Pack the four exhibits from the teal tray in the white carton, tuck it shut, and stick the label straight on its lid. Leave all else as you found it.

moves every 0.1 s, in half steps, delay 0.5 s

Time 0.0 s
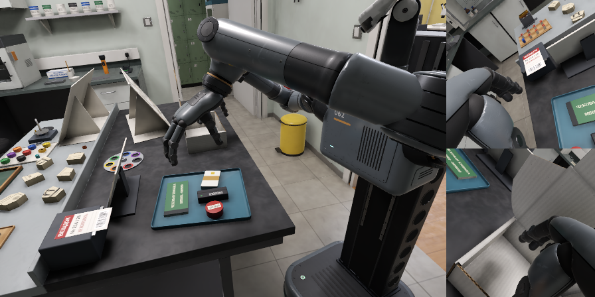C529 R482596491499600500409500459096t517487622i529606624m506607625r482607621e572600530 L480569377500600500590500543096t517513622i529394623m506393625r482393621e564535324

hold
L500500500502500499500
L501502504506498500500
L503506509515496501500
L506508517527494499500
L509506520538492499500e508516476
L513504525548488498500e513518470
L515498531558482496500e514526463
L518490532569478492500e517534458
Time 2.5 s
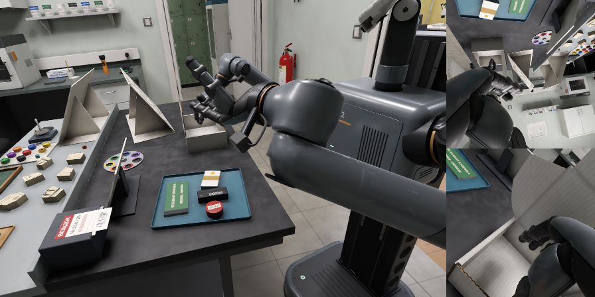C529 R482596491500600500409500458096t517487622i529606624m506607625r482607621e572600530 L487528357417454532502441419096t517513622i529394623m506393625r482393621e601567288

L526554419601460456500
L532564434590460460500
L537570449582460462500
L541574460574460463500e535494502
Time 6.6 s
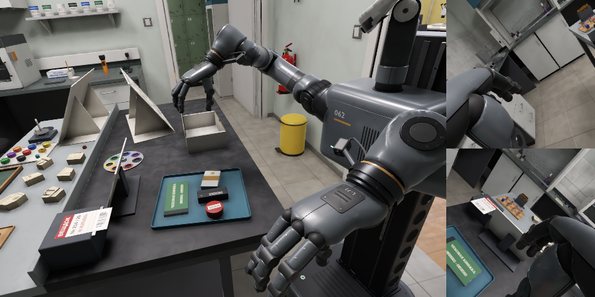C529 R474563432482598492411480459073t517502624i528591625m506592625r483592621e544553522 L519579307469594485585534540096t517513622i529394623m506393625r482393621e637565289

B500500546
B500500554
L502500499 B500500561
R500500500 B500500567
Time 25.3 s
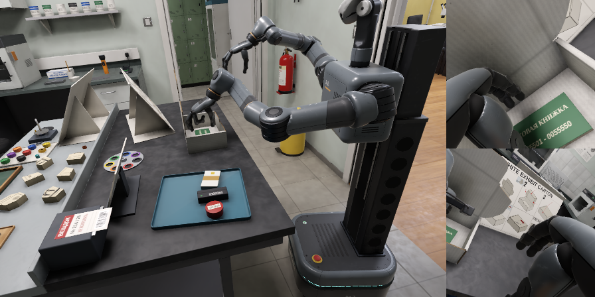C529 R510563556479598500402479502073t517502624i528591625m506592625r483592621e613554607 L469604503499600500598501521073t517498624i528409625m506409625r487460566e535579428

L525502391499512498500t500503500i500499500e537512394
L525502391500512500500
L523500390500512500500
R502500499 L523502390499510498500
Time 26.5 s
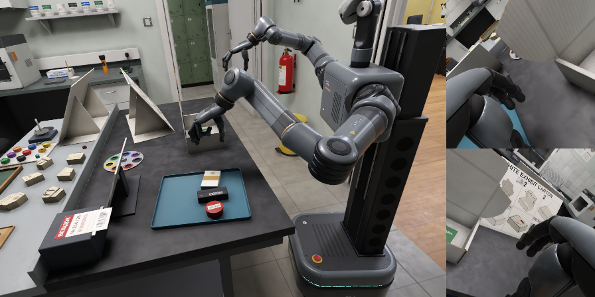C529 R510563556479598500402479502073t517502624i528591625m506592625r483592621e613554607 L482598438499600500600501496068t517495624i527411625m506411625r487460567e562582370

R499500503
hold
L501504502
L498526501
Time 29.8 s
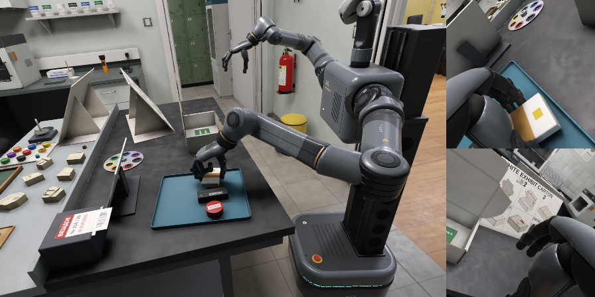C529 R510563556480598500402480502073t517502624i528591625m506592625r483592621e612553606 L482614419499600500599501490049t517488623i526422624m506422625r487460558e578583361

L493474605500490500500
R500500500 L487484602500490500500
L484492603500490500500
L481498607500490500500
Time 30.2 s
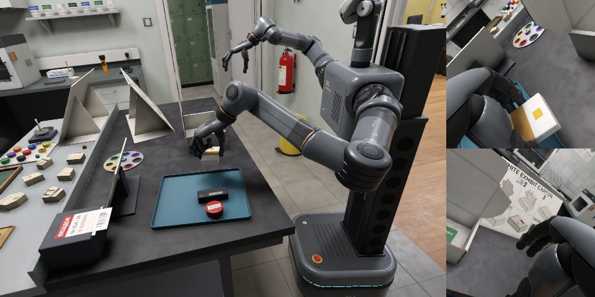C529 R510563556479598501402479502073t517502624i528591625m506592625r483592621e612554607 L482600434499600500600501495049t517488623i526422624m506422625r487458556e566582368

L479500607500490500500
L479500607502490499500e452486593
L481500607503490501500e461484594
L480500605501490502500e469484598
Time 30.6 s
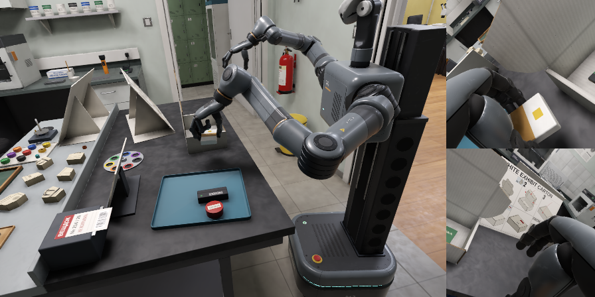C529 R510563556479598501402479502073t517502624i528591625m506592625r483592621e613553607 L479596457499600500600501503049t517488623i526422624m506422625r486457556e549582384

L478500605501490502500e475480604
L479500607500490500500e485474607
L479500607500490500500
L479500607501490502500
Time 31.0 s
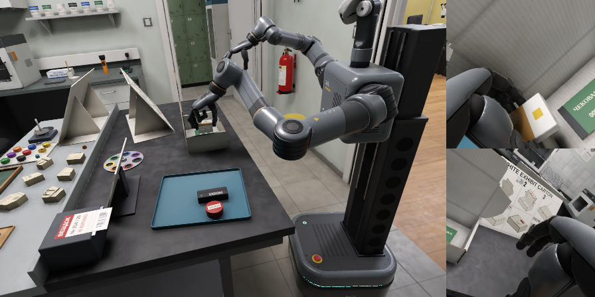C529 R510563556480598501402480502073t517502624i528591625m506592625r483592621e613553607 L475596480500600500599500511049t517488623i526422624m506422625r486457556e538580405

L484500580
L492500537503498501500
hold
hold
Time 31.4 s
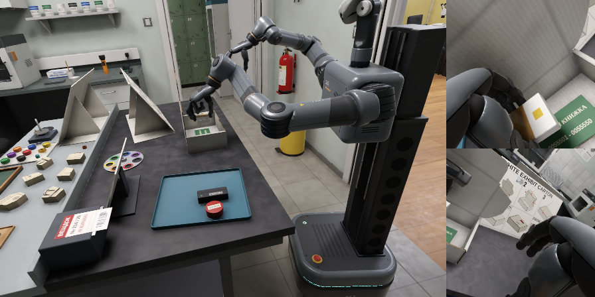C529 R510563556480598501402480502073t517502624i528591625m506592625r483592621e613553607 L470596503500600499598500519049t517488623i526422624m506422625r486457556e534574430

hold
hold
hold
L501498502
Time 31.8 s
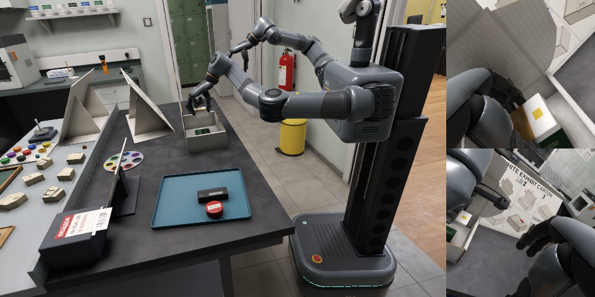C529 R510563556480598500402480502073t517502624i528591625m506592625r483592621e613553607 L467596515499600499598501522049t517488623i526422624m506422625r486457556e536571442

L501498502
hold
hold
L500536500
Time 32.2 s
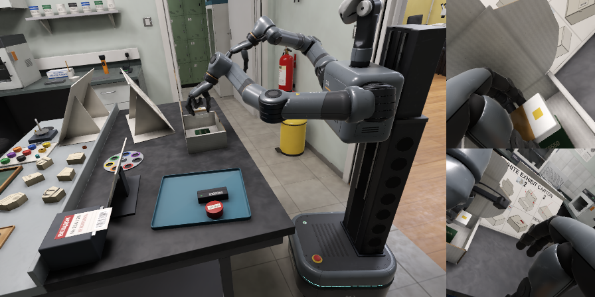C529 R510563556480598500402480502073t517502624i528591625m506592625r483592621e613553607 L467596514499600500598501522049t517488623i526422624m506422625r486457556e536572442

L500572500
L500586500
L499578498e502536489
L501558497e501524491
L501534497t500490500i500505500m500506499e501514496
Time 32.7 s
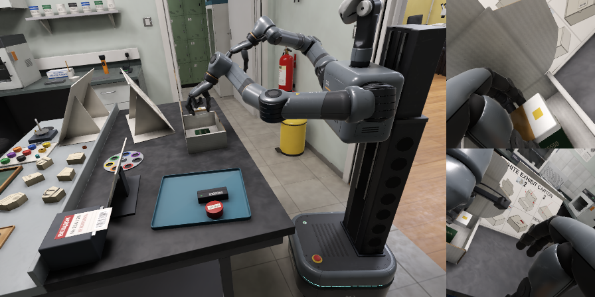C529 R510563556480598500402480502073t517502624i528591625m506592625r483592621e613553607 L467596515499600500598501521049t517488623i526422624m506422625r486457556e536573442

L502514499t500497500i500502500m500502500
Lt500501500i500499500m500499500
Li500498500
Lt500501500i500498500m500498500
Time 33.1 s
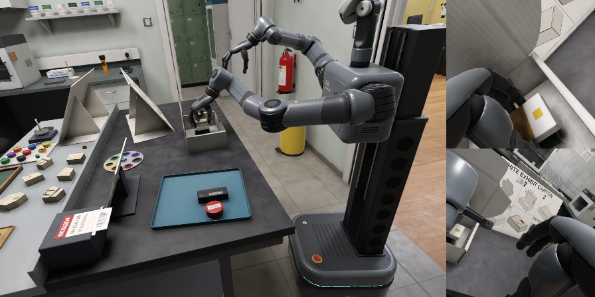C529 R510563556480598500402480502073t517502624i528591625m506592625r483592621e613554607 L467614514499600500598501521049t517488623i526422624m506422625r486457556e536581440

Lt500502500i500498500m500497500
Lt500505500i501494500m500493500r500501502
Lt500504500r500501505
Lt500501500r500501505
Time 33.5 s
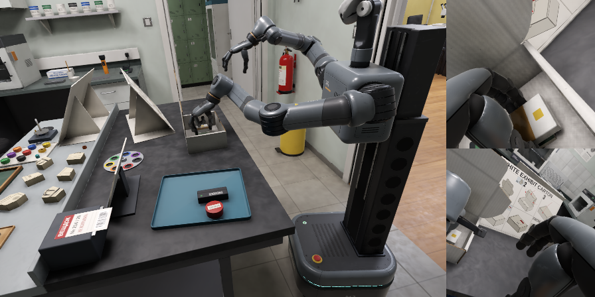C529 R510563556479598500402479502073t517502624i528591625m506592625r483592621e612554607 L467617514499600500598501521052t517489624i526421625m506421625r486457556e536582440

Lm500499500r500501505
Lr500501505
Lr500501505
hold
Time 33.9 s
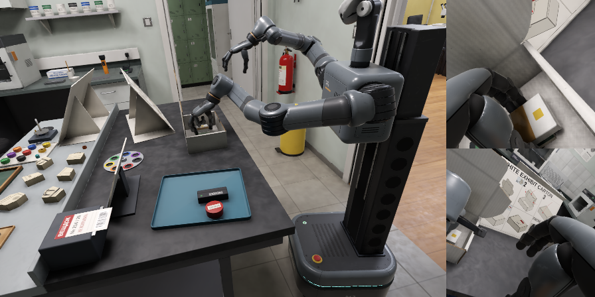C529 R510563556480598500402479502073t517502624i528591625m506592625r483592621e613554607 L467617514499600500598501521060t517493624i527416625m506416625r486458557e536582440

hold
hold
hold
L499500498
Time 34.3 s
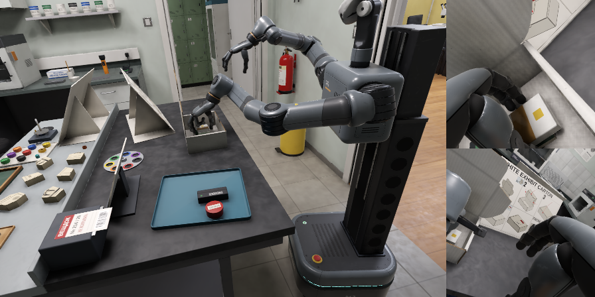C529 R510563556480598500402480502073t517502624i528591625m506592625r483592621e613554607 L467617514499600500598501521062t517493624i527414625m506414625r487459564e536582440

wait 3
L502454499
L501408497t500497500i500503500m500503500
L504400482500508500500t500495500i500505500m500505500
L508418463500518500500t500495500m500505500
L510448439500526500500t500498500i500501500m500501499e494492417
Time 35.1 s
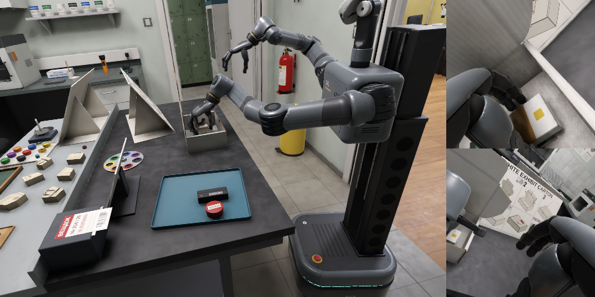C529 R510563556480598500402479502073t517502624i528591625m506592625r483592621e613554607 L467617514499600500598501521062t517493624i527414625m506414625r487459566e536582439

L513476417500534500500t500494500i500503500m500503499r500500499e498508393
L516494407500536500500t500499500i500501500m500501500r500501500e507516383
L518498409500536500500t500495500i500503500m500504500r500500499
L518500409499538498500t500501500i500501500m500500501r500500501
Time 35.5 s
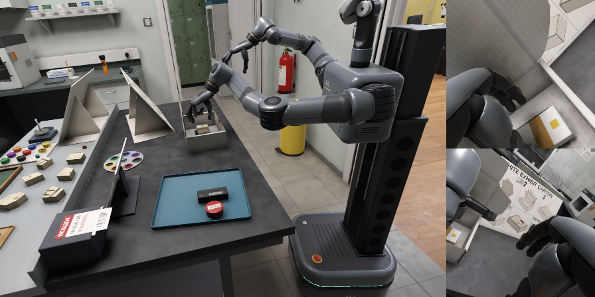C529 R510563556479598500402479502073t517502624i528591625m506592625r483592621e613554607 L468600512499600500599501517055t517489624i527418625m506417625r487459566e535575435

L518500409499538498500i500499500
L518500409500536500500i500499500m500499500
L518500409500536500500
L518500409499536498500
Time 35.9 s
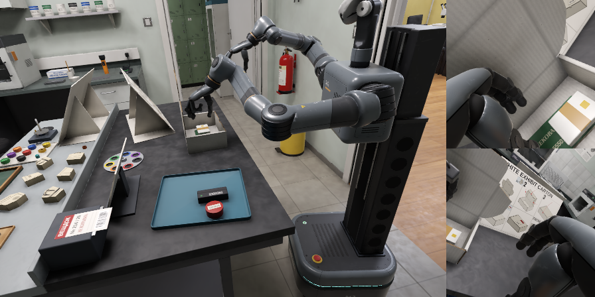C529 R510563556480598500402480502073t517502624i528591625m506592625r483592621e612554607 L471596494498600500600502492049t517486624i527420625m506420624r487460566e536578411

L518500409499536498500
L518500409499536498500
L516502407499538498500e556494438
L516504407500538500500e556490444
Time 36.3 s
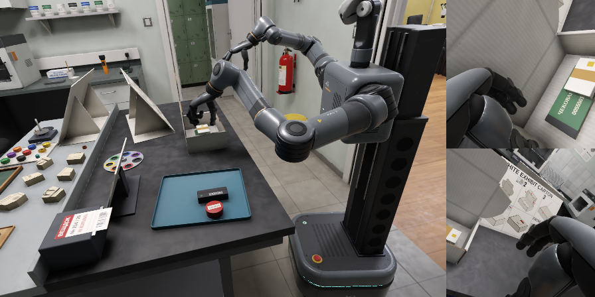C529 R510563556479598500402479502073t517502624i528591625m506592625r483592621e612554607 L476595474498600500593502464049t517486624i527420625m506420625r487460567e545582390

L516506407500536500500
L514510408499536498500
L512512409499536498500
L510516409499538498500
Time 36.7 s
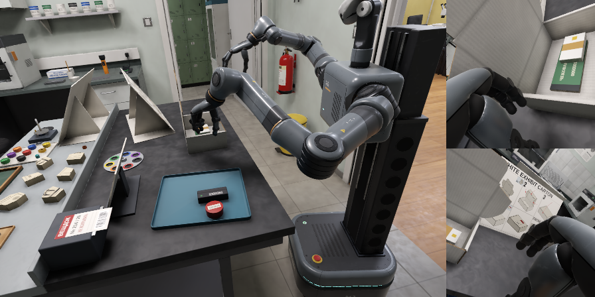C529 R510563556480598500402480502073t517502624i528591625m506592625r483592621e613554607 L480596454499600500580501440050t517486624i527420625m506420625r487460567e557582375

L510518409499538498500
L510518409498536501500
L510518407498536501500
L510518409499538498500
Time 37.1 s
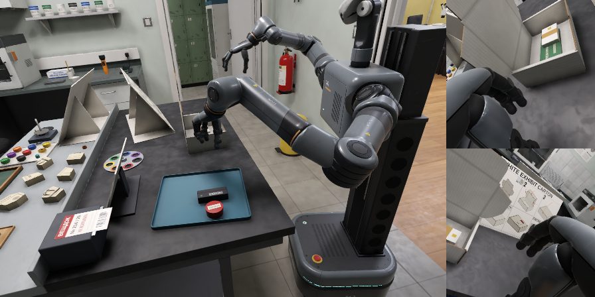C529 R510563556479598500402479502073t517502624i528591625m506592625r483592621e613554607 L483597434499600501560501420050t517486624i527420625m506420625r487460567e568581366

L510518416499536498500
L507512449499522498500
hold
hold
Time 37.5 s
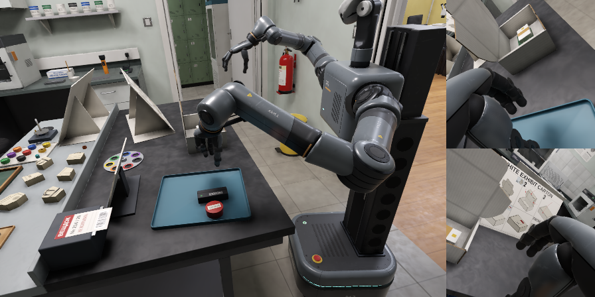C529 R510563556480598500402480502073t517502624i528591625m506592625r483592621e613554607 L486601414499600501536502407050t517486624i527420625m506420625r487460567e572582364

hold
hold
L499500498
L499514498t500497500i500501500m500501500
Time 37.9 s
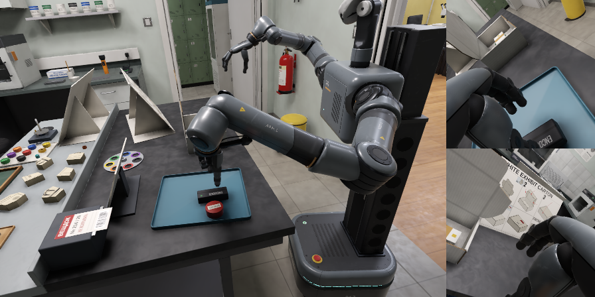C529 R510563556480598500402480502073t517502624i528591625m506592625r483592621e613554607 L487604399500600502516502401050t517486624i527420625m506420625r487460567e572582364

L497538497498502501500t500493500i500503500m500503500r500500498
L496554495t500498500i500501500m500501500r500501500
L497554497500502500500t500501500r500500501
L497544499r500500501
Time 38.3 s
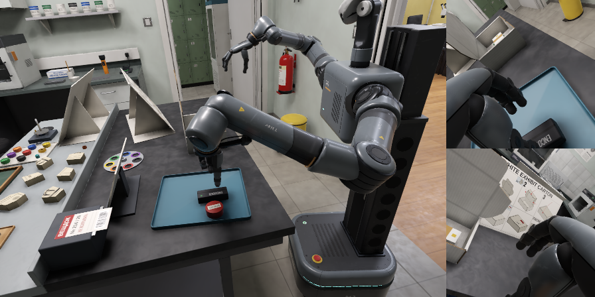C529 R510563556480598500402479502073t517502624i528591625m506592625r483592621e613554607 L487604400500600501516501401050t517486624i527420625m506420625r487460567e571582364

L500532500
L502520499
hold
L500500500
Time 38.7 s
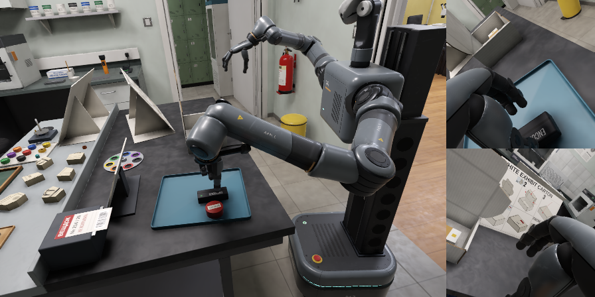C529 R510563556480598500402480502073t517502624i528591625m506592625r483592621e613554607 L487612399500600501515501401044t517483624i526422625m506422625r487460566e572586364

Lt500497500i500503500m500503500
Lt500491500i499508500m500508500
Lt500488500i499512500m500512500
Lt500495500i499506500m500505500
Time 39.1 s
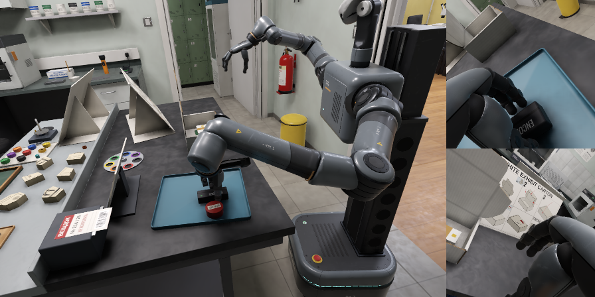C529 R510563556479598500402479502073t517502624i528591625m506592625r483592621e613554607 L487618399500600501515501401047t517485624i526421625m506421625r487460567e573587364

Lt501496499i500502499m500501499r500500499
Lt501489497i500503499m500503498r500500497
Lt502484496i500506498m500506497
L500500500t501486497m500506498r500500497
Lt501485497i499509498m500508498r500500497
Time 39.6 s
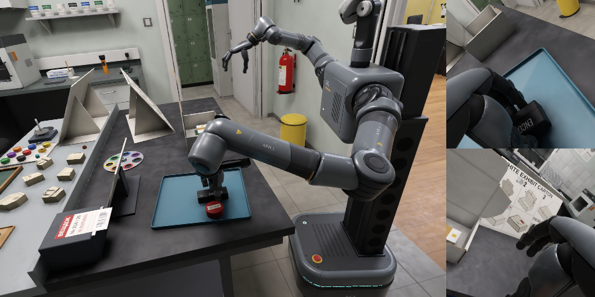C529 R510563556479598500402479502073t517502624i528591625m506592625r483592621e613554607 L487618399500600501515501401032t516478624i526429625m506429625r487460567e573587364

Lr500500497
Lr500500497
L500496500r500500497
L500482500e501488497
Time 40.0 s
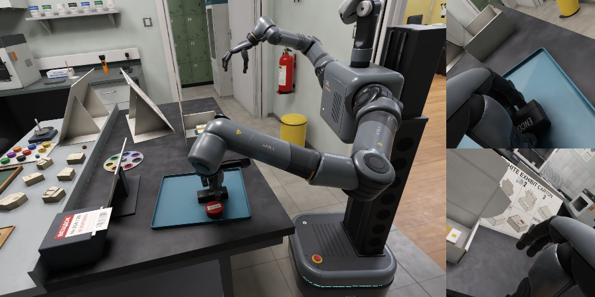C529 R510563556480598500402480502073t517502624i528591625m506592625r483592621e613554607 L486618399500600501515501401031t517476623i526428624m506429624r487460564e573587364

L501462502r500499498e495478498
L499438509500496500500
L497426522500492500500
L496440548500480500500r500499498
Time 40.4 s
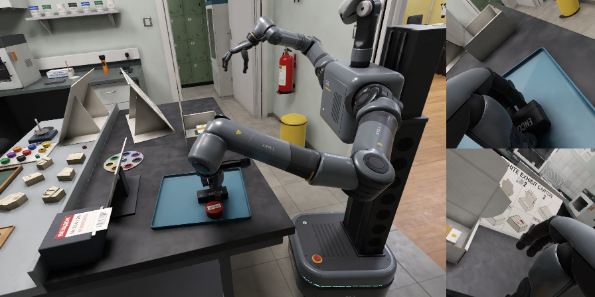C529 R510563556480598500402479502073t517502624i528591625m506592625r483592621e613554607 L486618399500600501515501401031t517477623i526429624m506429624r487460560e573587364

L494462572500470500500
L492476584500466500500
L490478586501466502500
L491478588501466502500
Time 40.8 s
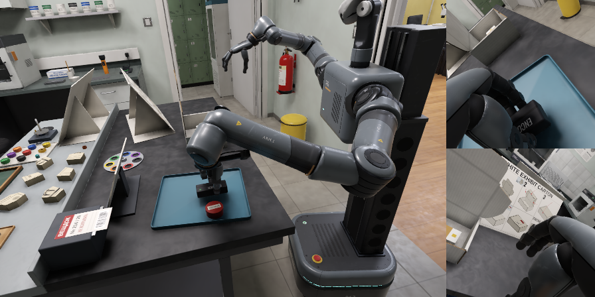C529 R510563556480598500402480502073t517502624i528591625m506592625r483592621e612554607 L486608400500600501517501401031t516477623i526429624m506429624r487459558e571583364

L494478589501464502500
L493480587501464502500
L491484588502464499500
L487486589502464499500
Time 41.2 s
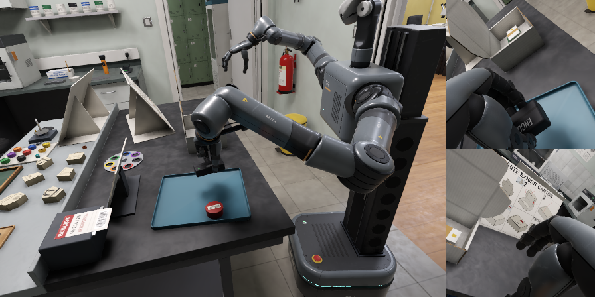C529 R510563556480598500402480502073t517502624i528591625m506592625r483592621e612554607 L485600416500600500538500407031t516477623i526429624m506429624r487458556e570581365

L485490590501464502500
L485492588501466502500
L485496588500466500500
L483498589500464500500
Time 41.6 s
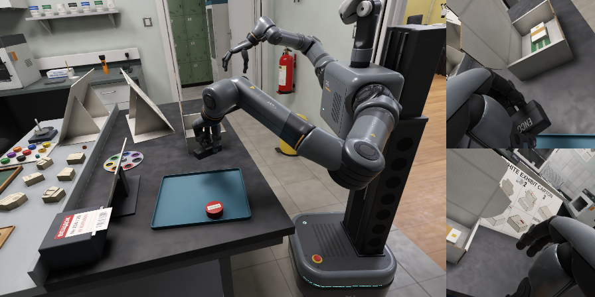C529 R510563556479598501402479502073t517502624i528591625m506592625r483592621e612554606 L483596435499600500561500421031t516477623i526429624m506429624r487458556e564581369

L483500589503464501500
L483500589503464501500
L483500589500464500500e452486581
L483500589500466500500e457480583
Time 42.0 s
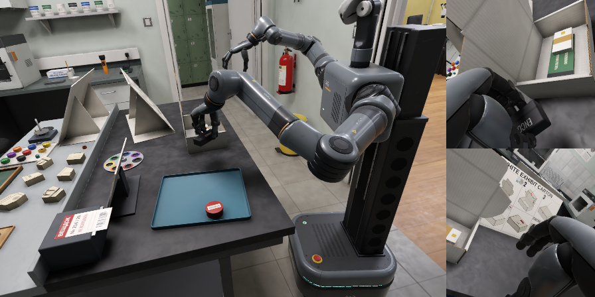C529 R510563556480598501402480502073t517502624i528591625m506592625r483592621e612554606 L480594455499600500580501439031t516477623i526429624m506429624r487458556e553581379

L483500589501466502500
L484500586500464500500
L485500588500464500500
L485500588500466500500
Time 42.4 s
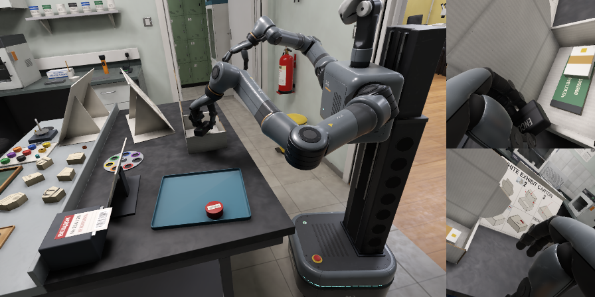C529 R510563556480598501402480502073t517502624i528591625m506592625r483592621e612553607 L476594474500600500593500463031t516477623i526429624m506429624r487458556e542579395

L483500589500466500500
L483500589500466500500
L485502582501468502500
L492502549499480503500
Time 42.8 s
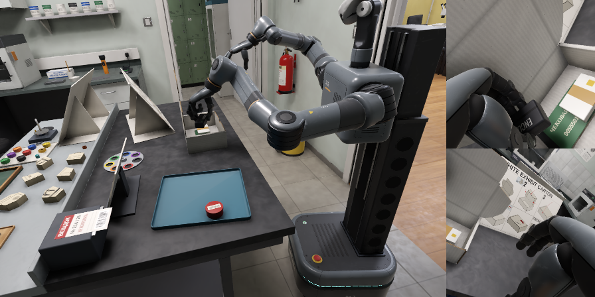C529 R510563556480598501402480502073t517502624i528591625m506592625r483592621e612554606 L472594493500600500599500490031t516477623i526429624m506429624r487458556e535575416

L497500516
hold
hold
hold
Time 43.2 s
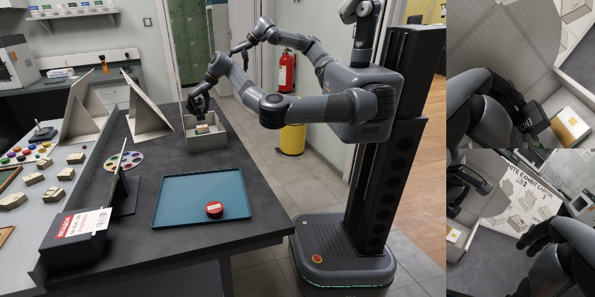C529 R510563556480598501402480502073t517502624i528591625m506592625r483592621e612554606 L467594513500600500599500516031t516477623i526429624m506429624r487458556e536570442

hold
hold
L503498501
hold
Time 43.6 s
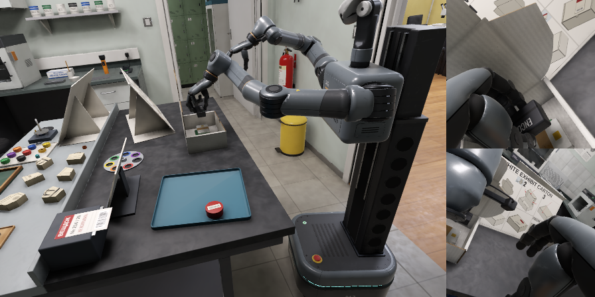C529 R510563556480598501402480502073t517502624i528591625m506592625r483592621e612554607 L467594517499600499598501522031t516477623i526429624m506429624r487458556e537569445

hold
hold
L500530500
L500562500e499528490
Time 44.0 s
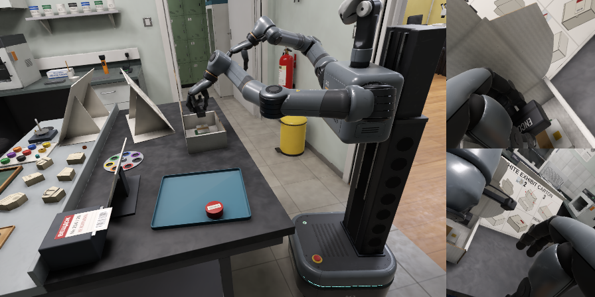C529 R510563556480598500402480502073t517502624i528591625m506592625r483592621e612554606 L467594517499600499598501521031t516477623i526429624m506429624r487458556e537569445

L499572498e498530488
L499562498
L501544497
L502528499t501488497i500506499m500505498r500499500
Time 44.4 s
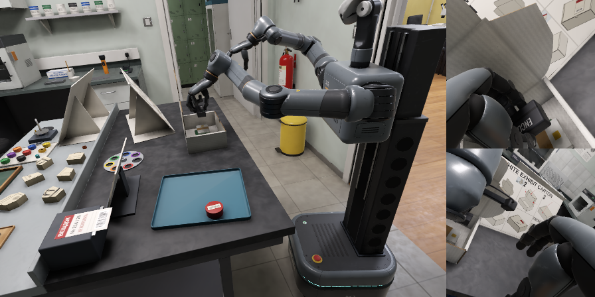C529 R510563556479598500402479502073t517502624i528591625m506592625r483592621e612554606 L467597517499600499598501521031t516477623i526429624m506429624r487458556e536571445

L500512500t500496500i500502500m500502500r500499500
Lt500501500i500499500m500499500r500501500
Lt500501500i500499500m500499500r500501500
Lt500501500i500498500m500498500
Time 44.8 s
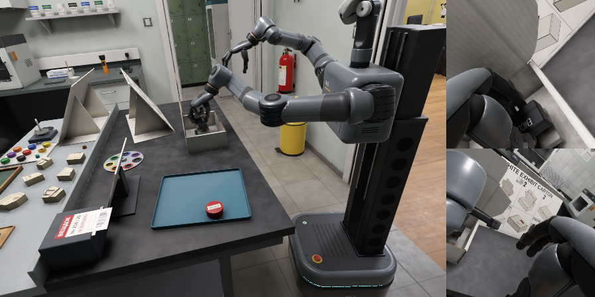C529 R510563556480598500402480502073t517502624i528591625m506592625r483592621e612554607 L467610517499600499598501521031t516477623i526429624m506429624r487458556e536577443

Lt500502500i500498500m500498500
Lt500505500i500496500m500496500r500500502
Lr500501505
Lr500501507
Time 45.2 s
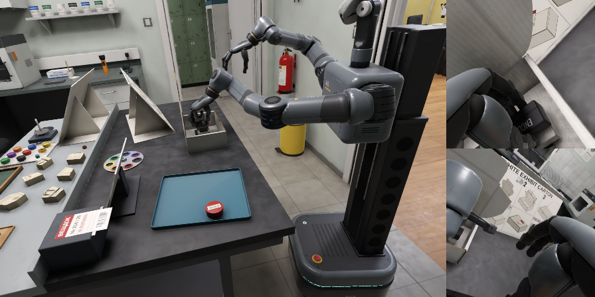C529 R510563556480598500402480502073t517502624i528591625m506592625r483592621e612554607 L467612517499600499598501521034t516479624i526428625m506428625r487458556e536578443

Lr500502506
Lt501500500r500501505
hold
hold
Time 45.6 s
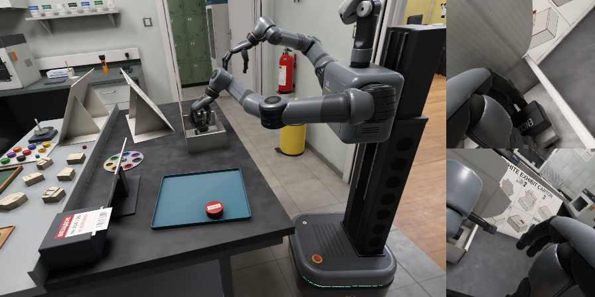C529 R510563556480598500402480502073t517502624i528591625m506592625r483592621e612554607 L467612517499600499598501521042t516482624i526424625m506424625r487459558e536578443

Lr500500501
hold
L499500498
hold
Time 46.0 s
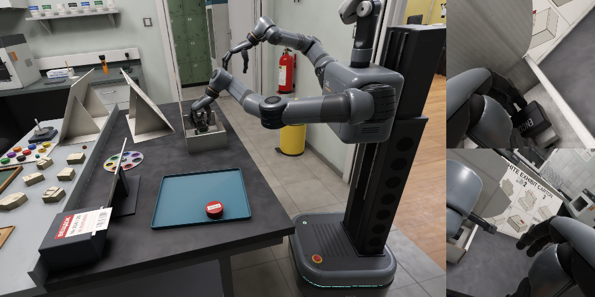C529 R510563556480598500402479502073t517502624i528591625m506592625r483592621e612554607 L467612517499600499598501521043t517483624i526423625m506423625r487460566e536578443

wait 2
L501456497
L503416490t500503500i500497500m500497500
L508416463t500508500i501492500m500492500
L514442431500504500500t500510500i501490500m500490500e488486426
L516470407500506500500e490506402
L519490398499506498500e499516394
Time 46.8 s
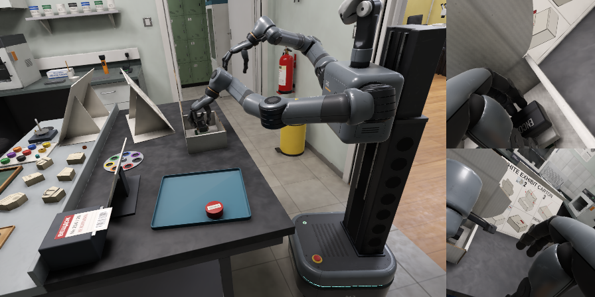C529 R510563556480598500402480502073t517502624i528591625m506592625r483592621e612554607 L466609517499600499598501521043t517483624i526423625m506423625r487460566e536576443

L522500395499506498500e508522391
L522502395499504498500e516520395
L522500395500504500500
L521500397500506500500
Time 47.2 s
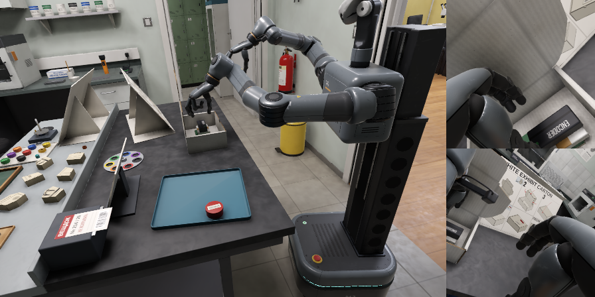C529 R510563556479598500402479502073t517502624i528591625m506592625r483592621e613554607 L469595504498600500598502519062t517492624i527414625m506414625r487460566e534573430

L521500397499506498500
L522502395499506498500
L522502395499506498500e551502412
L520500395499506498500e557496416
